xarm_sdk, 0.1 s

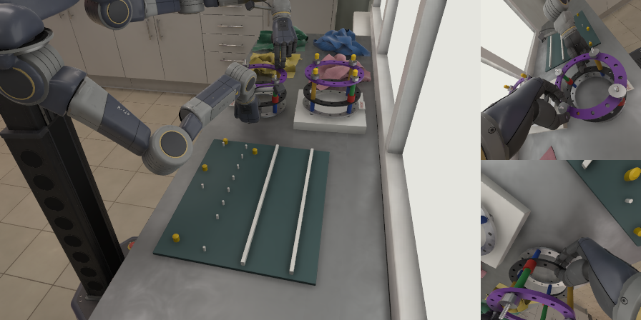R 495 212 52, 12 94 -31, -3 -31 -95, 0, tips 15 39 123, 23 54 125, 6 52 126, -10 43 56, -22 42 51. L 566 349 139, 1 0 -100, -13 99 0, 19, tips 17 -29 125, 24 -63 125, 7 -63 126, -10 -42 58, -22 -41 53. Base. Camera 548 -823 641, -9 78 -62, 100 8 -4
right.set_servo_cartesian([495.5, 212.0, 52.0, -108.0, -0.2, -7.0])
right.set_gripper_position(0)
right.move_thumb(14.7, 39.2, 123.2)
right.move_index(23.4, 53.6, 125.0)
right.move_middle(5.9, 52.5, 125.6)
right.move_ring(-10.0, 43.5, 55.6)
right.move_little(-22.0, 41.6, 50.6)
left.set_servo_cartesian([565.7, 348.5, 138.8, 179.8, 0.5, -172.5])
left.set_gripper_position(169)
left.move_thumb(16.8, -28.8, 124.7)
left.move_index(24.2, -62.8, 125.3)
left.move_middle(6.5, -63.0, 125.7)
left.move_ring(-9.8, -42.0, 57.9)
left.move_little(-21.9, -41.2, 52.9)
base.move(0.0, 0.0, 0.0)

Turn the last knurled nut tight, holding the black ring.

right.set_servo_cartesian([495.3, 211.2, 52.1, -108.1, 0.0, -7.0])
right.move_thumb(16.8, 64.4, 111.4)
right.move_index(21.9, 44.6, 122.0)
right.move_middle(4.0, 28.1, 107.3)
right.move_ring(-10.3, 42.9, 55.8)
right.move_little(-21.7, 41.6, 50.5)
left.set_servo_cartesian([566.9, 349.1, 139.0, 179.8, -0.1, -195.0])
left.set_gripper_position(37)
left.move_thumb(15.1, -36.1, 123.0)
left.move_index(23.4, -58.1, 124.0)
left.move_middle(6.2, -59.3, 124.1)
left.move_ring(-9.9, -42.1, 57.6)
left.move_little(-21.3, -40.4, 53.6)
